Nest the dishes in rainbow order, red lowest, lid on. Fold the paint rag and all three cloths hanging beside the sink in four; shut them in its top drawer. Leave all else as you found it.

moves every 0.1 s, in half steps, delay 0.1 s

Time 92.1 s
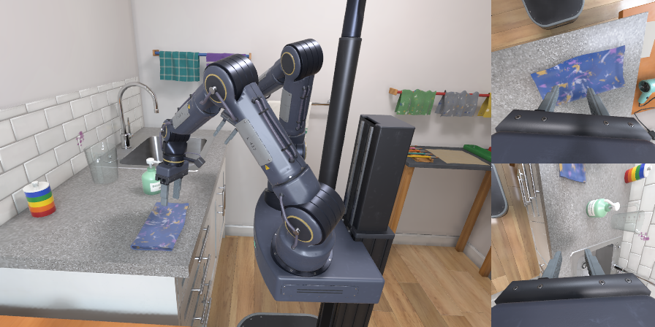C523 R477586515442582500418442500045e538506449 L442617445488599491468488406054e492517400

L491516545509468490500
L490516543509470490500
L493518533509476492500
L496522522507484496500
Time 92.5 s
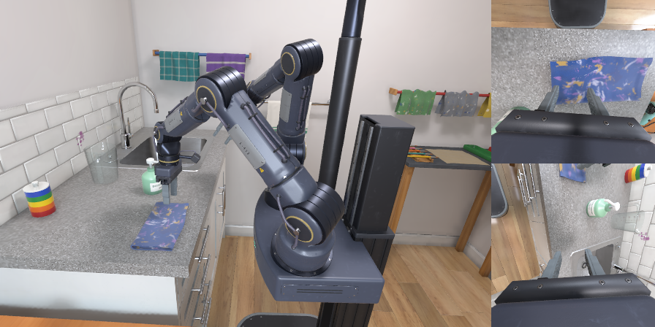C523 R477586515442582500418442500045e538506449 L439620455497600496491496401054e486523406

L499526512504492499500
L500530506502496499500
L499526502
L501520498
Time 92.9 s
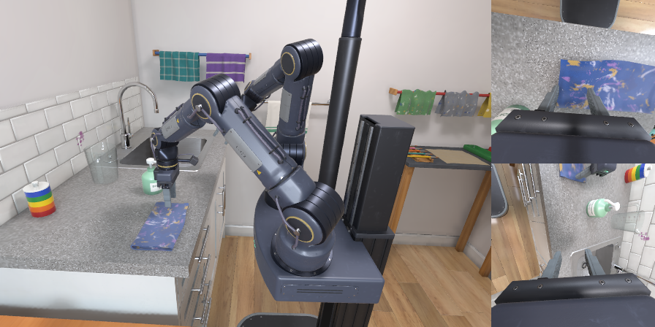C523 R477586515442582500418442500045e538506449 L438625458500600499498499400054e483527409

L502510499
L502504499
hold
hold
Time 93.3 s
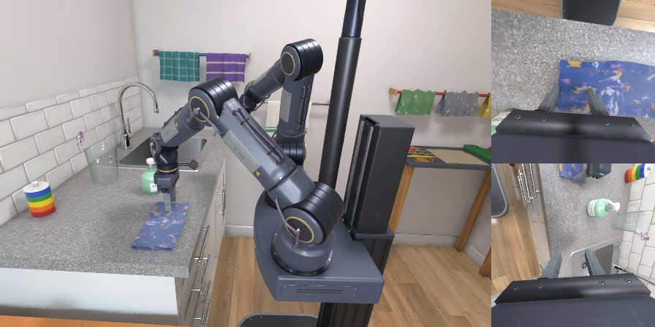C523 R477586515442582500418442500045e538506449 L438629458500600500499500400054e482528409

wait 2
L501504496500498500500
L499510496
L499510496
L499508496
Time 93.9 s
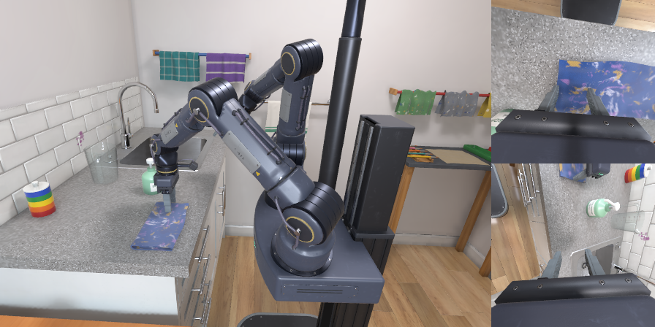C523 R477586515442582500418442500045e538506449 L438631458500600500500500400054e482529409

L501508496
L502506499
L502502499
hold
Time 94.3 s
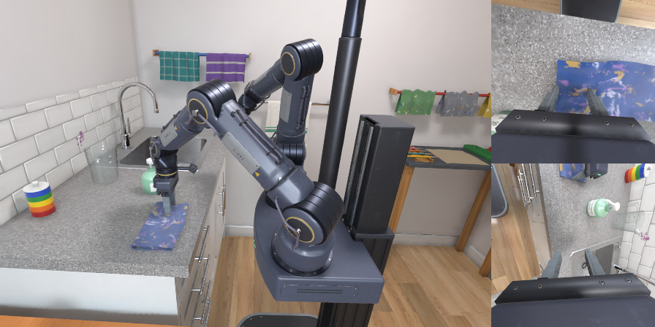C523 R477586515442582500418442500045e538506449 L438632458500600500500500400054e481530410

hold
L502502499500500500495
hold
hold
R502498499 L502500499
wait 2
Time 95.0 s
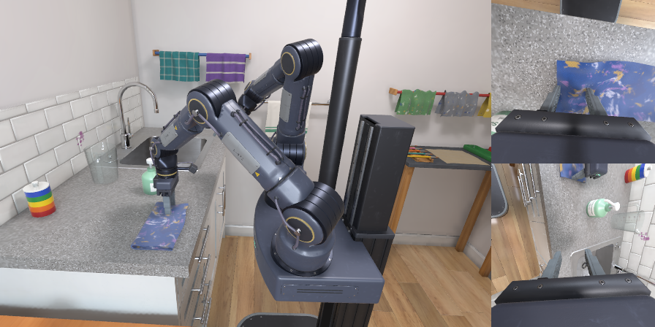C523 R477586515442582500418442500045e538506449 L438632457500600500500500400049e481530410

L502500499502500501495
hold
L502500499500500500500
hold
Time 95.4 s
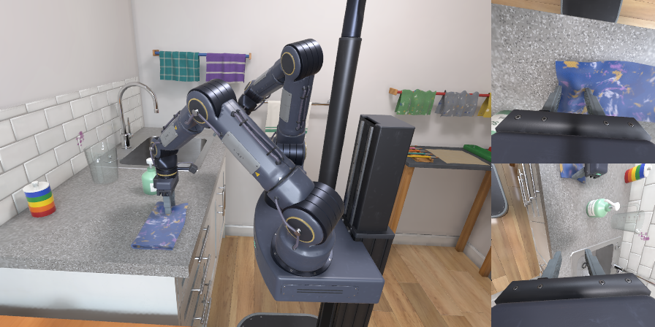C523 R477586515442582500418442500045e538506449 L438632457500600500500500400044e481529409

L502500501500500500495
hold
hold
hold
L502502499500500500495
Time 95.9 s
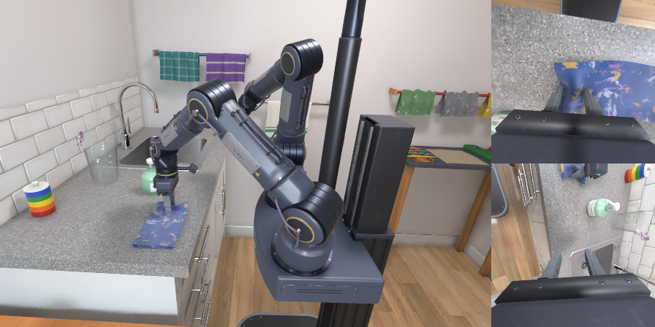C523 R477586515442582500418442500045e538506449 L438632458500600500500500400039e481530409

hold
hold
hold
L502500499500500500495
hold
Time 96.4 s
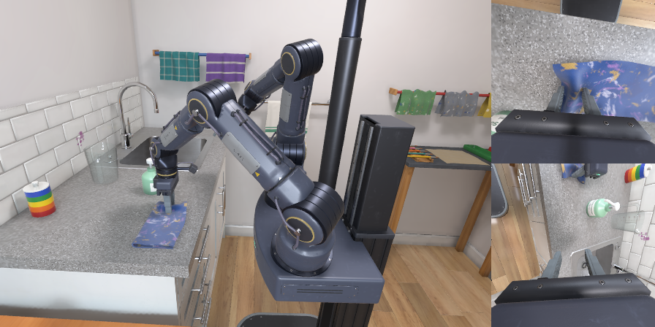C523 R477586515442582500418442500045e538506449 L438632457500600500500500400030e481530410

hold
hold
L502500501500500500495
hold
hold
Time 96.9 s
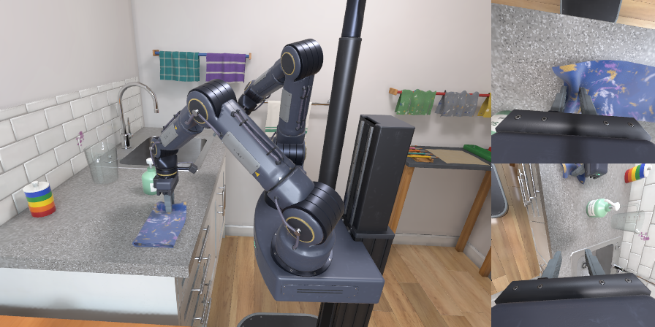C523 R477586515442582500418442500045e538506449 L438632458500600500500500400025e481530410

hold
L502500499502500501495
hold
L502500499500500500500
hold
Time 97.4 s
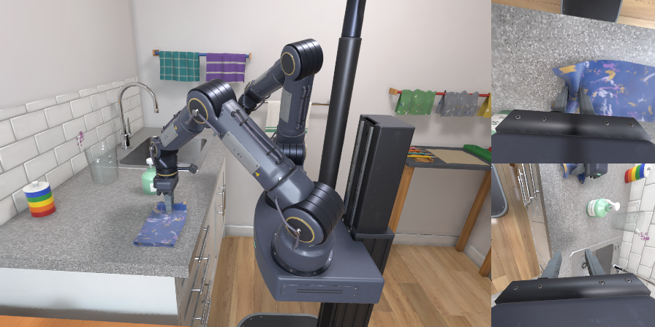C523 R477586515442582500418442500045e538506449 L438632457500600500500500400020e481529409

L502502499500500500495
hold
hold
hold
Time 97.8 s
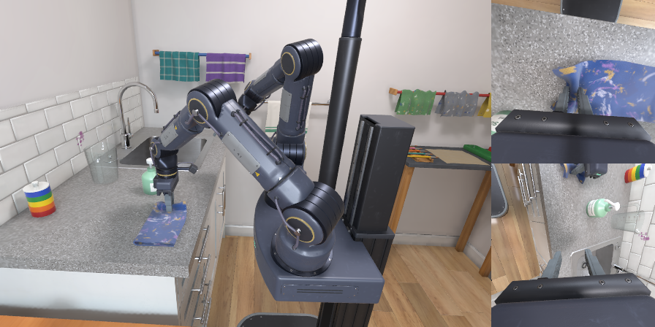C523 R477586515442582500418442500045e538506449 L438632457500600500500500400015e481530409

L502500501500500500495
hold
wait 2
L502500499500500500497
L502500499500500500497
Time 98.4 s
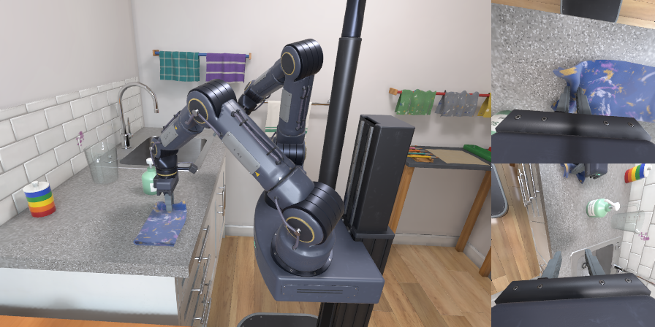C523 R477586515442582500418442500045e538506449 L438632458500600500500500400012e481530410

L502500499500500500497
hold
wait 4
L501494498504500499500
L501484496508500500500
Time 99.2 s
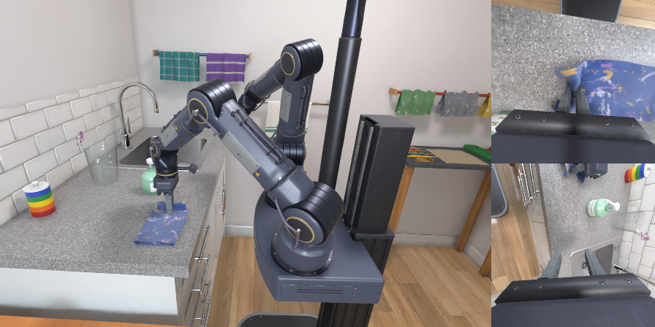C523 R477586515442582500418442500045e538506449 L438632457500600500500500400009e481530410

L502476492513500499500
L503470488516500501500
L502470484516500501500
L501472482516500501500
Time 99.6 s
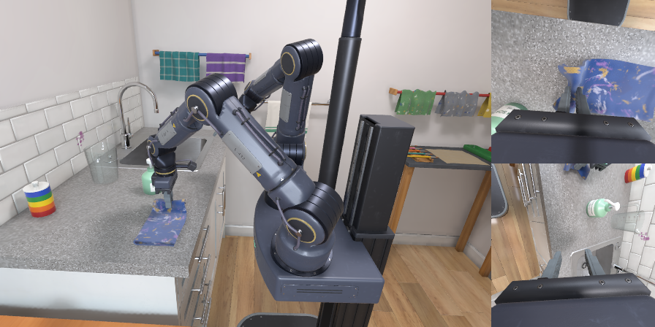C523 R477586515442582500418442500045e538506449 L438627456500600510500510400009e482526403

L500472477515500498500
L501474475515500498500
L501478473515500500500
L501482473515500500500
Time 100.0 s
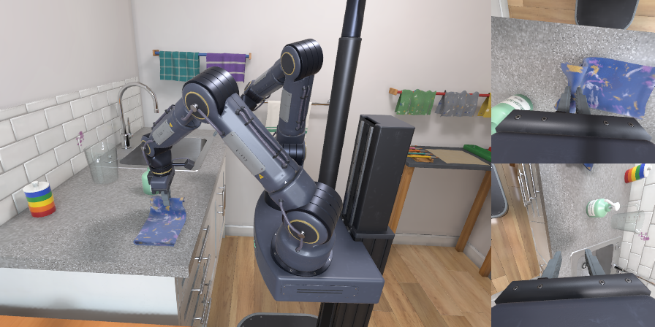C523 R477586515442582500418442500045e538506449 L438622451501598521500521402009e483522393

L502484471515500500500
L502486470515500500500
L503488468513500499500
L501490467513500499500
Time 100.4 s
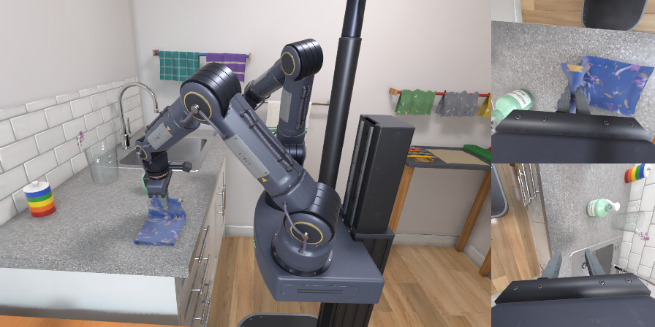C523 R477586515442582500418442500045e538506449 L438619445500595531500531405009e484520382

L501494469515500500500
L501498467515500500500
L503500468515500500500
L502502470515500500500
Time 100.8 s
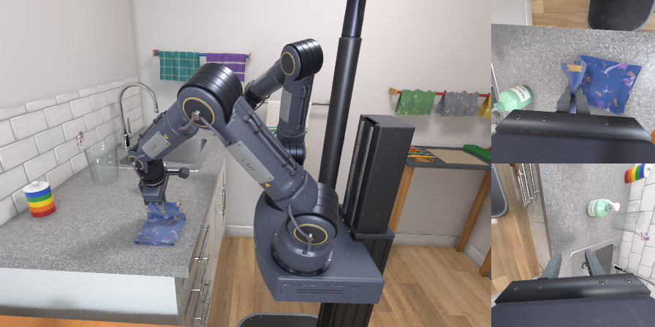C523 R477586515442582500418442500045e538506449 L437618439500592539500539408009e485520372

L501502473513500499500
L501502482508500500500
L501502490506500500500
hold
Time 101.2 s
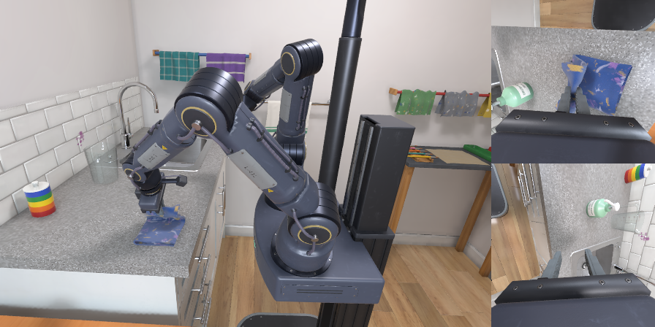C523 R477586515442582500418442500045e538506449 L437619433500589547500547411009e485521364

hold
hold
L504502495502500501500
L503506488506500500500
L501508484510500501500
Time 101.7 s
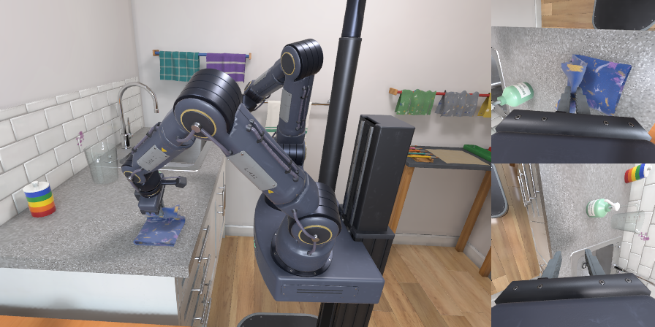C523 R477586515442582500418442500045e538506449 L437619432500588548500548412009e485522363

L501510482513500499500
L503514482513500499500
L502516486510500501500
L501520488506500500500
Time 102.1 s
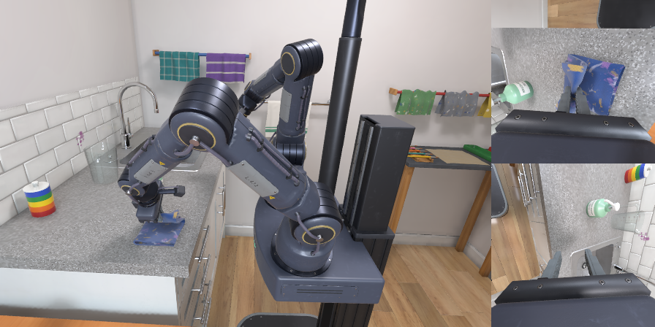C523 R477586515442582500418442500045e538506449 L437622429500584555500555416009e484525356

L503522490
L502520494502500501500
L503516497500500500523
L502508499500500500500
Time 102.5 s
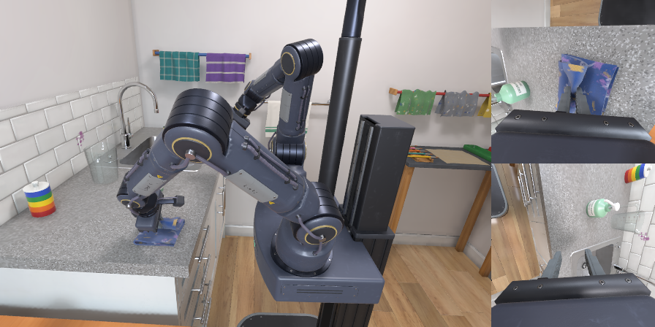C523 R477586515442582500418442500045e538506449 L437626427500582557500557418009e482528353

L502502501
hold
hold
hold
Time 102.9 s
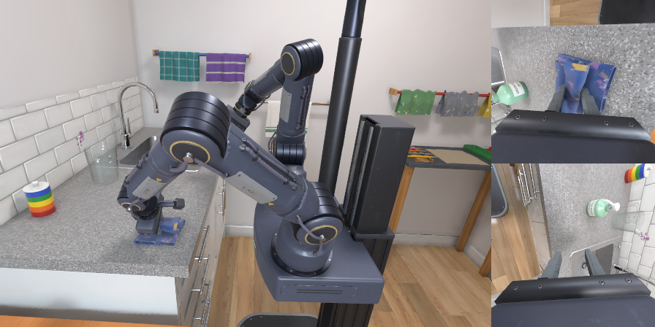C523 R477586515442582500418442500045e538506449 L437628426500582557500557418032e482529353

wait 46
L502494494
L501490488
L501488482
L502488480
L504486480
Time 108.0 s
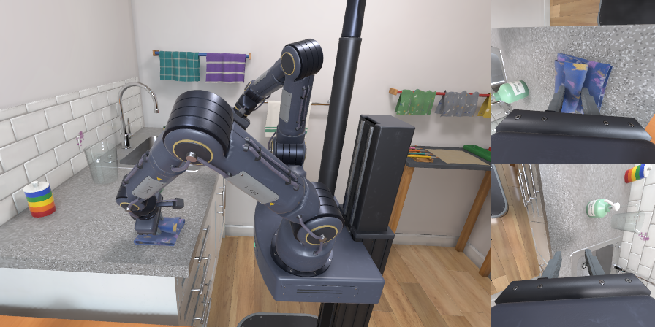C523 R477586515442582500418442500045e538506449 L437626424500582557500557418032e483528351

L502484480
L502484480
L501484482
L502482484
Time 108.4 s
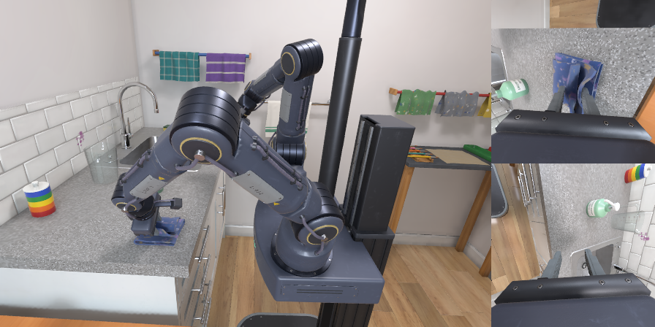C523 R477586515442582500418442500045e538506449 L437623419500582557500557418032e486526349

L501478484
L501468484
L502458484
L502454486
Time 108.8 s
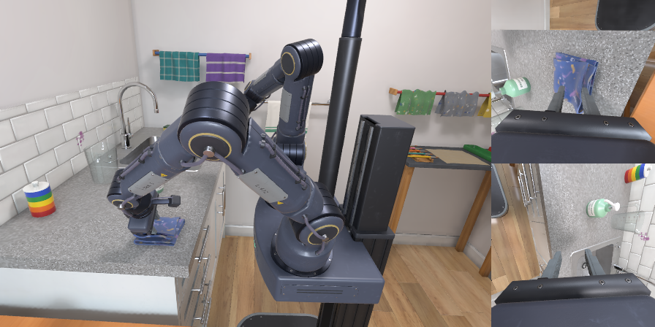C523 R477586515442582500418442500045e538506449 L437620416500582557500557418032e490524347

L501460488
L501468490
L502478494
hold
